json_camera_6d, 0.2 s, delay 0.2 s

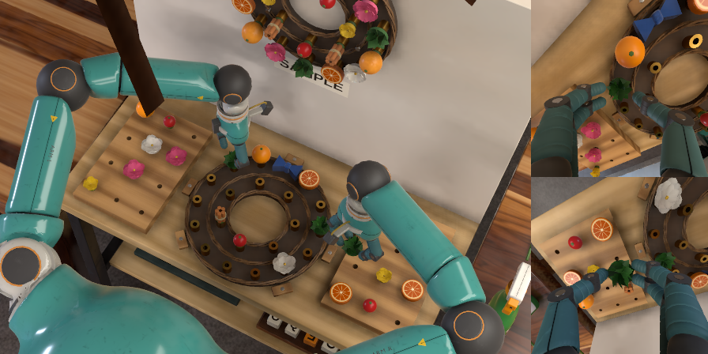R 167 129 1662, -2 51 86, -67 -64 37, 32, tips 0 -24 145, 12 24 146, -12 24 146. L -65 -51 1814, -2 50 87, 38 80 -46, 37, tips 0 27 145, 12 -27 146, -12 -27 146. Base. Camera 2428, 2 -51 -86
{"right": {"position": [0.167, 0.129, 1.662], "rotation": [-0.742, 0.569, -0.355, -0.671, -0.643, 0.371], "gripper": 0.032, "thumb": [0.000, -0.024, 0.145], "index": [0.012, 0.024, 0.146], "middle": [-0.012, 0.024, 0.146]}, "left": {"position": [-0.065, -0.051, 1.814], "rotation": [0.926, -0.319, 0.202, 0.378, 0.805, -0.458], "gripper": 0.037, "thumb": [0.000, 0.027, 0.145], "index": [0.012, -0.027, 0.146], "middle": [-0.012, -0.027, 0.146]}, "base": [0.000, 0.000, 0.000]}

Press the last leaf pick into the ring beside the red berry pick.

{"right": {"position": [0.087, 0.121, 1.652], "rotation": [-0.741, 0.568, -0.358, -0.671, -0.643, 0.370], "gripper": 0.017, "thumb": [0.000, -0.015, 0.143], "index": [0.012, 0.017, 0.144], "middle": [-0.012, 0.017, 0.144]}, "left": {"position": [-0.114, -0.098, 1.800], "rotation": [0.906, -0.357, 0.227, 0.422, 0.787, -0.449], "gripper": 0.045, "thumb": [0.000, 0.032, 0.145], "index": [0.012, -0.030, 0.146], "middle": [-0.012, -0.030, 0.146]}, "base": [0.000, 0.000, 0.000]}
